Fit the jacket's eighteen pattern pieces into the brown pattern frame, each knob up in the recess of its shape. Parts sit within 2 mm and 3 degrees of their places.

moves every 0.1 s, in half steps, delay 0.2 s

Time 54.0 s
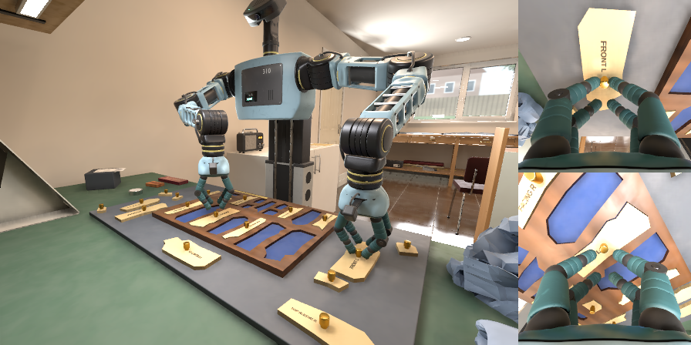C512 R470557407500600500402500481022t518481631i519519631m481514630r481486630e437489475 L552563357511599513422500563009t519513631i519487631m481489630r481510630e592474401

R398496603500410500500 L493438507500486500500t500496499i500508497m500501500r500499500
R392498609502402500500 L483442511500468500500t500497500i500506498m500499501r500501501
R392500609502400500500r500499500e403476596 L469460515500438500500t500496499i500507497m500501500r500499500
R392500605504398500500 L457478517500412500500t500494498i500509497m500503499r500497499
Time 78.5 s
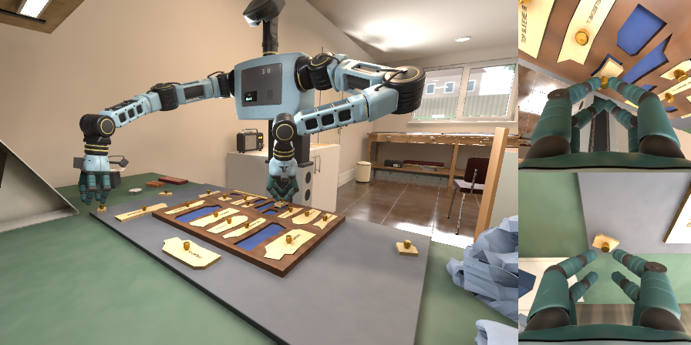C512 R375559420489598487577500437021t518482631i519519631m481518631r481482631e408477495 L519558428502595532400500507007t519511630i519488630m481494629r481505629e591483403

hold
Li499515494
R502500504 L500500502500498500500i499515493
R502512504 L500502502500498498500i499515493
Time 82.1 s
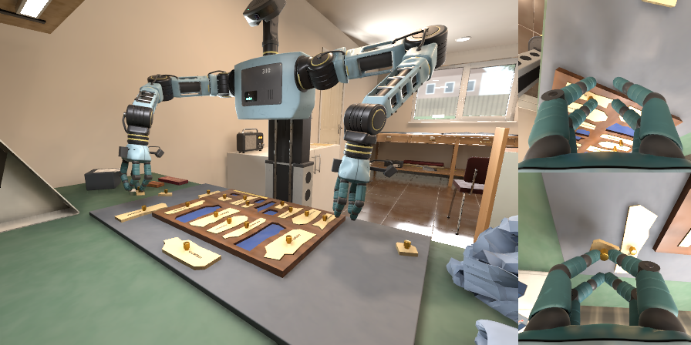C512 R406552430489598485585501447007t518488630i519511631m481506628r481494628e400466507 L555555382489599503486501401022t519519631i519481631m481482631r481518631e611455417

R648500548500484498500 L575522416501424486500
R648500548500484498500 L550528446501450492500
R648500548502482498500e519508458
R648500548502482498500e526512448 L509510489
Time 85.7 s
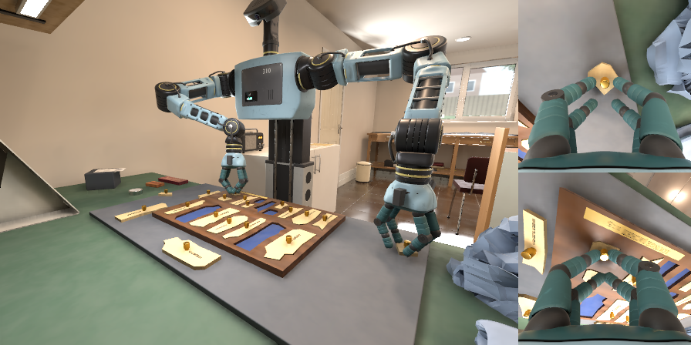C512 R478562452498598483597497476007t518488630i519511631m481506628r481494628e414478488 L575564360500600500552500414022t519519631i519481631m481482631r481518631e607463412

R500492502t500496500i500504500m500504500r500496500 Lt500496500i500504500m500504500r500496500
R500478502t500496500i500504499m500505500r500496500 Lt500496500m500503500r500496500
R498464502498498500500 Lt500501500i500501500m500501500r500498500
R486462505496490502500i500503500m500506501r500495501 L500494504t500498499i500506498m500505498r500495498
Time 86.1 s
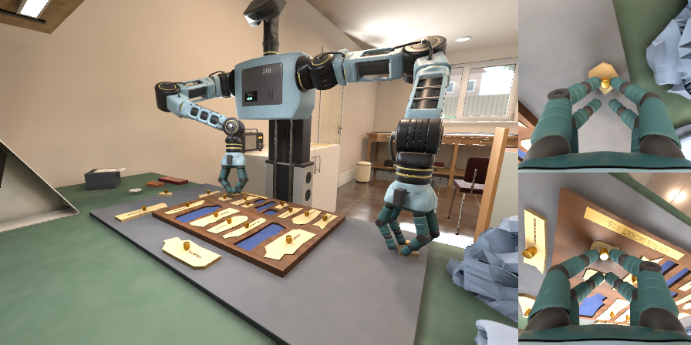C512 R478561452498598483597497476013t518485630i519514631m481508629r481491629e413477488 L575564359500600500552500414011t519514631i519488631m481488631r481514631e607463412

R471470510494478502500m500506502r500494502 L500486504t500494497i500512494m500511495r500490495
R441482519490458503500i500502500m500506502r500494502 L500466502t500490495i500516492m500514493r500486493
R418490527486440503500t500499500e438444577 L496446504t500490496i500514494r500489495
R402494532482430503500m500503501r500497501e434434598 L483438515500502498500t500490496i500514494m500509496
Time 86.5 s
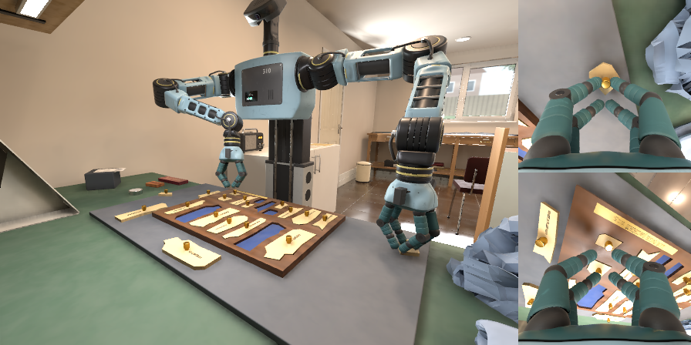C512 R476556453499598480598498483019t518482631i519517631m481514630r481486630e411474489 L575563359500600500552500414008t519514630i519490630m481494629r481507629e607463412

R402496532480428502500e439448615 L462442531500504500500
R420510528484440499500e453478610 L430460552500508500500
R442522523488456499500m500501500e469510593 L401478572500512500500t500491497
R465522515494474500500 L382490586500514500500
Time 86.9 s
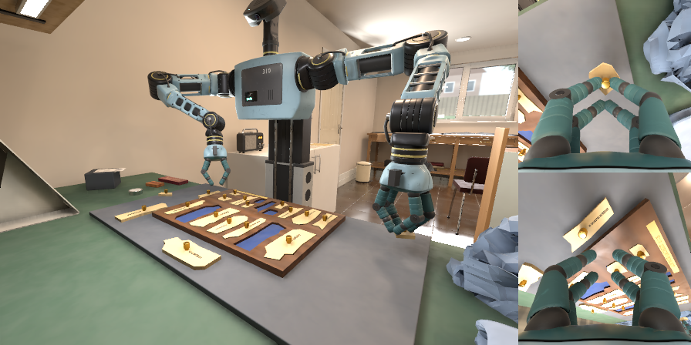C512 R461555457507596472598499520021t518482631i519518631m481518631r481482631e401465504 L571554362500600500551500414008t519513630i519490630m481495628r481506628e609459414

L373498592500514500500
R492506505 L371498595502514500500
L369498595502514502500
L369498595500514502500
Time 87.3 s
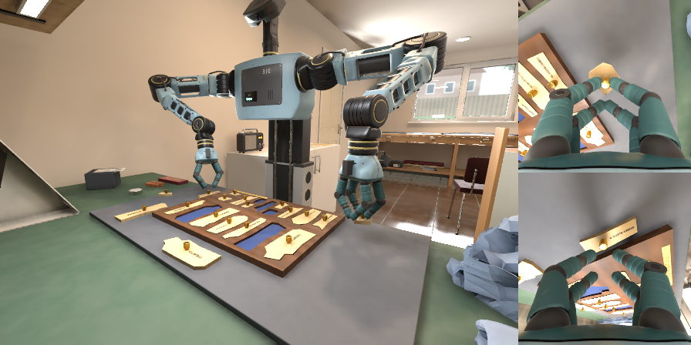C512 R455558459511595470594500535021t518482631i519519631m481518631r481482631e397466515 L553553375501600500544499410008t519513630i519490630m481495628r481507628e608460414

L371498597500514502500
L371498597500514500500
L371498597500514500500
L373498594500514502500e406576457
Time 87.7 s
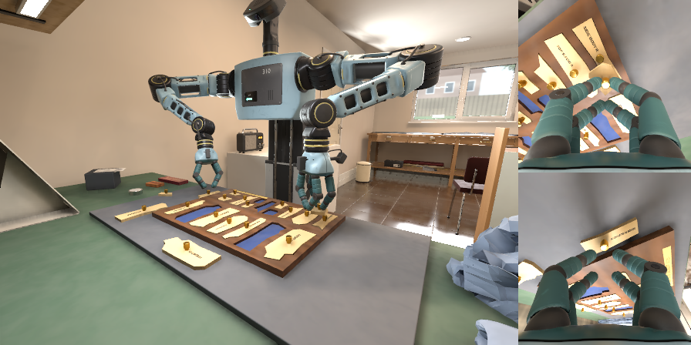C512 R455558459511595470594500535021t518482631i519519631m481518631r481482631e397466516 L532553390500600500537500407008t519513630i519490630m481495628r481507628e602468408

L379500588500512502500
L400506574500510502500
L426516556500508502500
L459532533
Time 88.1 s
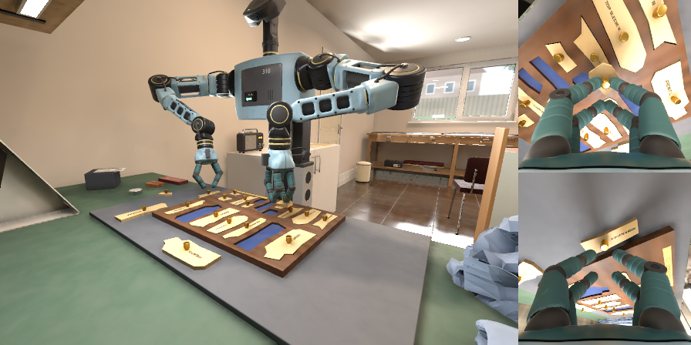C512 R455558459511595470594500535021t518482631i519519631m481518631r481482631e397466516 L512553405500600500530500405007t519513630i519490630m481495628r481507628e588481401

L481542516
L495534508
hold
L500506502
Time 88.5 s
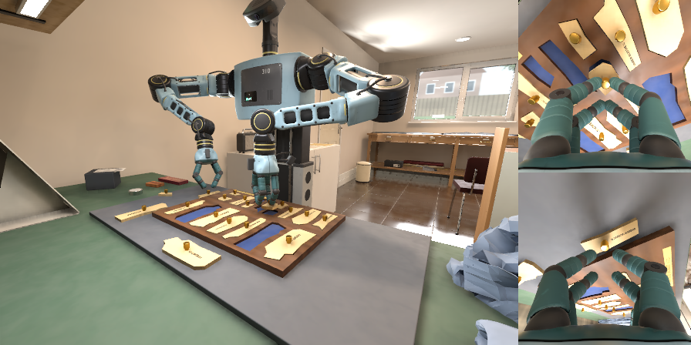C512 R455558459511595470594500535021t518482631i519519631m481518631r481482631e397466516 L504558410500600500528500404007t519513630i519490630m481495628r481507628e579488399

hold
hold
hold
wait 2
R504500500 L502500502
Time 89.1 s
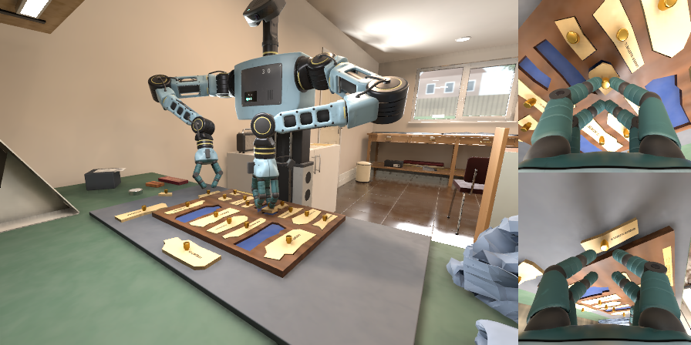C512 R455558459511595470594500535021t518482631i519519631m481518631r481482631e397466516 L504560410500600500528500404007t519513630i519490630m481495628r481507628e579489400

hold
hold
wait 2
R498514502e500518506 L502502502502500498500
R498526504e501536514 L502504504504500500500
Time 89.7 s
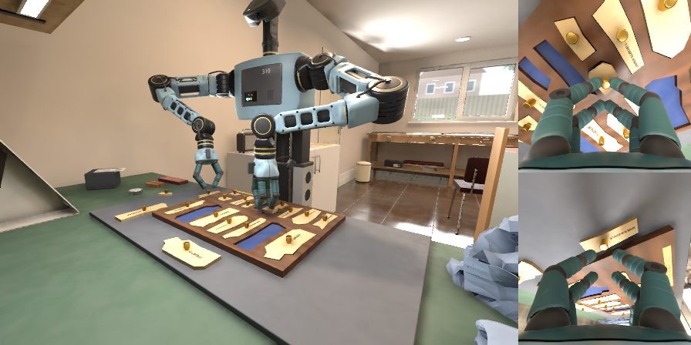C512 R455558459511595470594500535021t518482631i519519631m481518631r481482631e397466515 L505560410500600500528500404007t519513630i519490630m481495628r481507628e579489400

R498528504 L500508504504502500500
R500522504 L500512504
L500512504
L502512502500500500500
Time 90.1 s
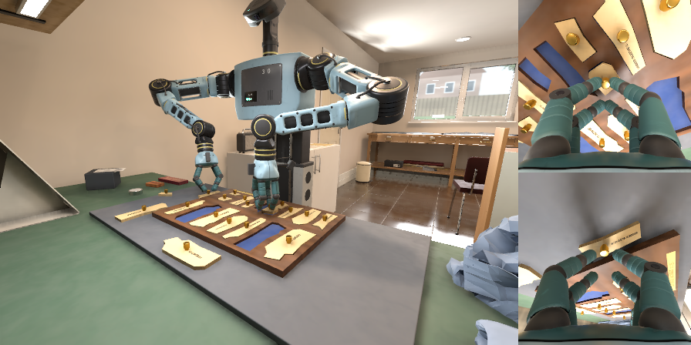C512 R455562459511595470594500535021t518482631i519519631m481518631r481482631e397470517 L505561410500600502527502404007t519513630i519490630m481495628r481507628e579489400

hold
R500500502
L500500502
hold
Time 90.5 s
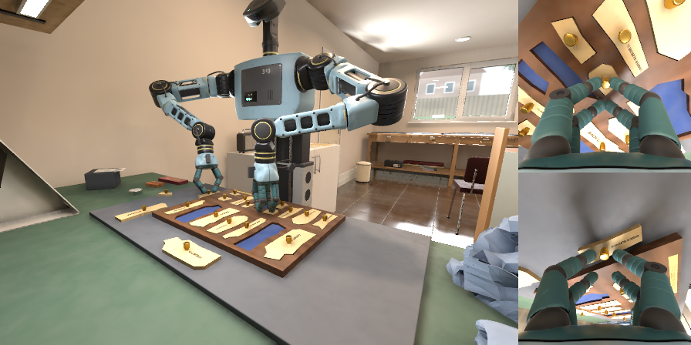C512 R455563459511595470594500535021t518482631i519519631m481518631r481482631e397471517 L505562410500600502527502404007t519513630i519490630m481495628r481507628e579490400

hold
Rt500504500i500495500m500495500r500505500 Lt500493498i500511495m500507497r500493497
L500498502t500498499i500504498m500502499r500498499
Rm500495500r500505500 L500496502t500501500i500499500m500499500r500501500
Rt500504500i500495500m500495500r500505500 L500492502t500503500i500497500m500497500r500503500
Ri500496500m500496500 L500476502t500504500i500496500m500496500r500504500
R500498502t500504500 L500462500
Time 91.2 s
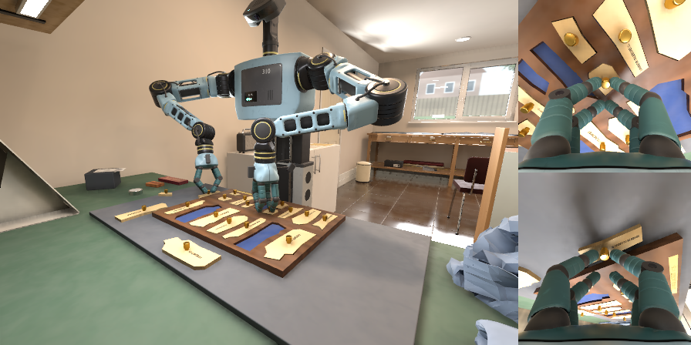C512 R455563459511595470594500535013t518485631i519514631m481514631r481486631e397471517 L505562410500600502527502404010t519514630i519489630m481494629r481507629e579490400

R500494502t500501500i500496499m500497499r500503499 L489460489500504502500t500501500i500496500m500494501r500505501
R500486502t500505498i500490496m500492496r500509496 L472470472500510502500m500493502r500506502
R500466502t500509496i500484492m500486493r500514493 L446482446498520506500t500500501i500497501m500493502r500506502
R502448498i500484492 L422490424497528508500t500501501m500494502r500505502
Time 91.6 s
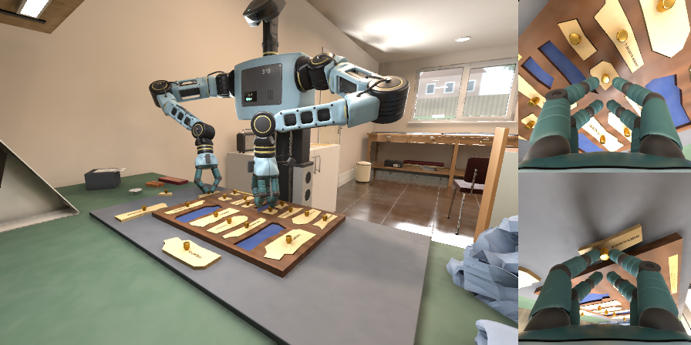C512 R455562459511595470594500535010t518487631i519513632m481510631r481490631e397471517 L504558410500600502527502404017t519518630i519485631m481490629r481511629e579489400

R513440489t500510496i500483493m500488495r500511495 L408494409497534510500
R530446474500498500500i500484493 L402496404497538510500i500499500
R558464453 L400496400497538512500
R581480431 L399496398497538512500r500501500
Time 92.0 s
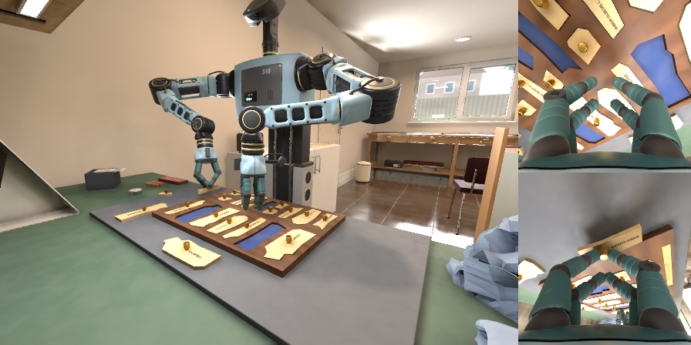C512 R455556458511595469594500535007t518488631i519511631m481506629r481494629e397468518 L494556399497600502514502401020t519518631i519482631m481483631r481517631e571489397

R600492420500498500500 L401496398497538514500
R610496415498498500500 L401496398497538514500
R614498417e577524381 L404496401497536514500
R616498420498498498500 L408498407497534512500
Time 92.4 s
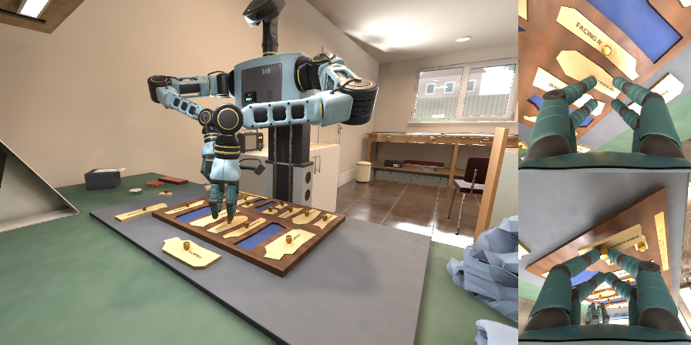C512 R466552449511595470593500536007t518488631i519511631m481505629r481494629e401468504 L477555383491600503492502400021t519518631i519482631m481482631r481518631e556490396

R618498422498498498500 L424510424497528510500
R618498424498496498500 L445522444497522508500
R619498428 L469522468
R615498435 L487514487
